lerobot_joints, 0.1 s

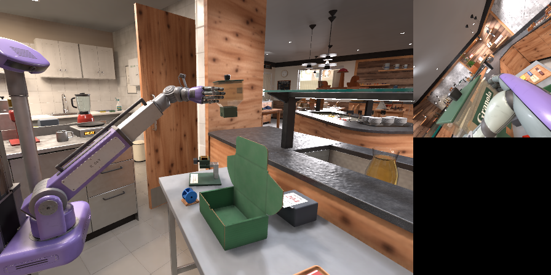R joints -12 126 166 -69 -64 138, 746 -28 483, 99 -14 -1, -14 -99 1, 93, tips 15 -11 121, 21 111 114, 4 109 122, -12 112 115, -28 102 98. Torso joints 391. Base. Camera 343 -913 482, 35 91 -21, 93 -36 -1
{"j1.pos": -12.0, "j2.pos": 126.0, "j3.pos": 166.4, "j4.pos": -68.8, "j5.pos": -63.9, "j6.pos": 138.1, "grip.pos": 100, "thumb_x.pos": 14.8, "thumb_y.pos": -10.8, "thumb_z.pos": 121.5, "index_x.pos": 21.2, "index_y.pos": 111.1, "index_z.pos": 114.0, "middle_x.pos": 4.0, "middle_y.pos": 108.7, "middle_z.pos": 121.8, "ring_x.pos": -12.1, "ring_y.pos": 111.8, "ring_z.pos": 115.0, "little_x.pos": -28.5, "little_y.pos": 101.8, "little_z.pos": 98.1, "t1.pos": 391.2, "forward.pos": 0.0, "left.pos": 0.0, "turn_left.pos": 0.0}

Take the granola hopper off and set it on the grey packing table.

{"j1.pos": -5.1, "j2.pos": 127.1, "j3.pos": 174.9, "j4.pos": -61.1, "j5.pos": -58.0, "j6.pos": 133.5, "grip.pos": 97, "thumb_x.pos": 13.2, "thumb_y.pos": 34.3, "thumb_z.pos": 119.6, "index_x.pos": 20.9, "index_y.pos": 86.6, "index_z.pos": 120.1, "middle_x.pos": 4.9, "middle_y.pos": 83.5, "middle_z.pos": 124.3, "ring_x.pos": -11.6, "ring_y.pos": 106.3, "ring_z.pos": 117.1, "little_x.pos": -27.7, "little_y.pos": 98.9, "little_z.pos": 99.8, "t1.pos": 391.3, "forward.pos": 0.1, "left.pos": 0.2, "turn_left.pos": 0.0}
